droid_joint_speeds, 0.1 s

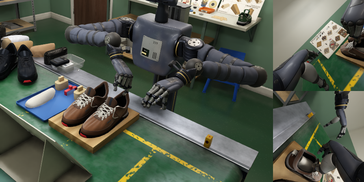R joints 91 17 -77 102 77 -64 -6, 491 101 970, 34 -1 -94, 4 100 1, 22, tips 15 21 125, 16 73 126, 6 43 74, -10 40 63, -21 38 58. L joints 71 86 -60 128 62 -45 34, 520 302 1002, 44 -7 -90, -85 31 -43, 96, tips 15 12 123, 21 -106 124, 4 -106 125, -13 -107 122, -28 -104 102. Torso joints 580. Base. Camera 1322 759 1608, -71 -49 -51, -61 79 9

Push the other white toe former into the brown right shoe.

[-0.01, 0.59, -0.02, 0.38, 0.13, 0.12, -0.21, 0.64, 0.000, -0.089, 0.000, 0.000, 0.080, 0.000, 0.000, 0.000, 0.000, 0.000, 0.000, 0.000, 0.000, 0.000, 0.000, 0.02, -0.05, 0.01, 0.00, -0.02, -0.06, 0.01, 0.00, 0.000, 0.000, 0.000, 0.000, 0.000, 0.000, 0.000, 0.000, 0.000, 0.000, 0.000, 0.000, 0.000, 0.000, 0.000, 0.003, 0.000, 0.000, 0.00]
